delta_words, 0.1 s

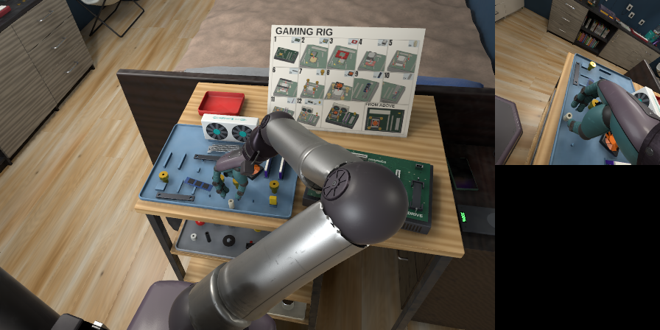R -100 712 567, -7 99 -16, -91 0 41, 22, tips 15 29 124, 24 65 125, 6 65 125, -10 40 66, -21 39 59. Base. Camera 774, -6 73 68, 100 8 0

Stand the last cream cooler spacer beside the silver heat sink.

R left 4 down 8 near 2 ccw 2 close 1t500500500i500500500m500500500r500500500l500500500 B500500500
